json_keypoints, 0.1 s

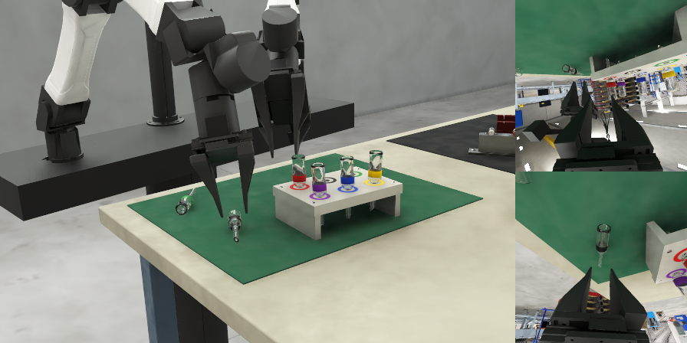R 538 -267 47, 40 -18 -90, 60 79 11, 32. L 505 -134 97, 63 -63 -45, 73 68 7, 34. Camera 1193 -773 359, -73 62 -30, 66 75 -5
{"right": {"points": [490.4, -245.5, 154.8, 522.7, -287.4, 44.0, 554.0, -246.4, 49.8]}, "left": {"points": [428.9, -57.9, 150.4, 524.6, -115.5, 98.6, 485.0, -152.1, 94.6]}}

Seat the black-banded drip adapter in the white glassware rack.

{"right": {"points": [492.2, -245.3, 150.1, 524.8, -287.2, 39.4, 556.1, -246.3, 45.3]}, "left": {"points": [429.0, -57.8, 150.4, 524.6, -115.4, 98.7, 485.1, -152.0, 94.6]}}
